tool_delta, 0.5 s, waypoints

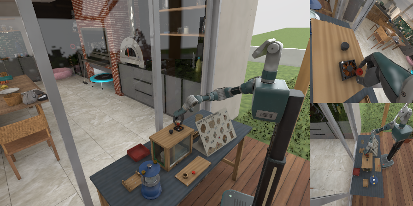R 151 775 1230, -1 100 2, -100 -1 4, 16, tips 12 26 125, 20 68 126, 6 45 69, -10 42 62, -22 40 56. Base. Camera 1803, -2 43 90, 100 5 0

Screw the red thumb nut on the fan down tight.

R500500500500500500484t497517498i505482497m500500499l500500500 B500500500
